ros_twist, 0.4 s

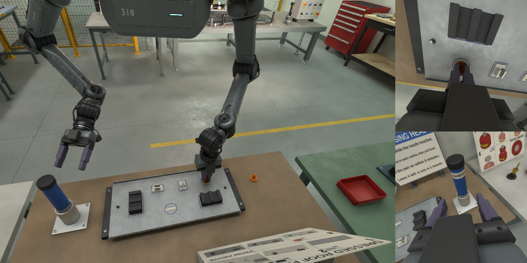R 283 -294 181, 89 -11 -45, -12 -99 0, 72. L 227 182 51, 0 0 -100, 21 -98 0, 12. Base. Camera 751 101 758, -75 5 -66, 2 100 5

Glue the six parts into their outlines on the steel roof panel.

right_twist: {linear: {x: 0.000, y: 0.000, z: 0.000}, angular: {x: 0.00, y: 0.00, z: 0.00}}
right_gripper: {position: 0.072}
left_twist: {linear: {x: 0.001, y: -0.001, z: -0.022}, angular: {x: 0.00, y: 0.00, z: 0.00}}
left_gripper: {position: 0.023}
cmd_vel: {linear: {x: 0.000, y: 0.000}, angular: {z: 0.000}}
